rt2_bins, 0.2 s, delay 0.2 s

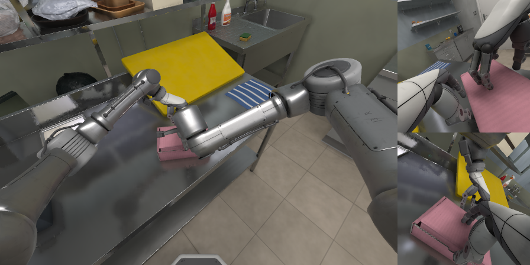R 569 60 941, 0 0 -100, 99 15 0, 70, tips 12 9 134, 25 93 135, 7 98 135, -11 43 71. L 680 80 917, -20 -10 -97, -17 98 -7, 16, tips 15 -28 134, 16 -74 135, 7 -47 80, -10 -43 71. Base. Head 0 49. Camera 135 1 1479, 66 0 -75, 0 -100 0

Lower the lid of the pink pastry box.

0 129 129 129 133 107 128 106 128 128 128 128 128 128 128 128 128 128 128 128 128 128 128 128 128 128 215 128 128 128 128 128 128 128 128 128 128 128 128 128 128 128 128 128
